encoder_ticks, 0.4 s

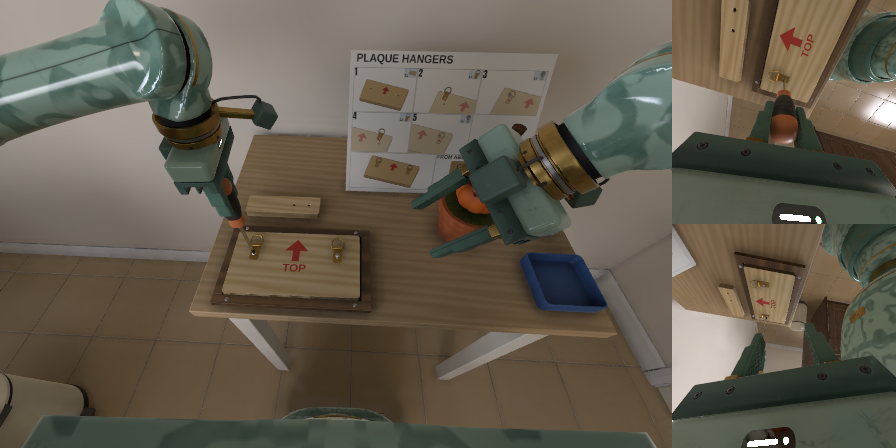R joints 73 58 -54 137 -108 87 120, 347 -113 235, 5 59 -80, -93 -27 -25, 56. L joints 93 44 -79 117 132 -122 -152, 423 178 190, 1 1 -100, -100 -6 -1, 29. Torso joints 338. Base. Head 1 54. Camera 139 2 515, 59 1 -80, 2 -100 0
2875,2703,1429,3606,823,3040,3413,56,3105,2551,1144,3377,3553,659,318,29,338,0,0,2048,2063,2657

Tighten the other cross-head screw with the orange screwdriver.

2875,2703,1429,3606,823,3040,3414,56,3135,2558,1125,3385,3564,676,415,0,338,0,0,2048,2064,2657
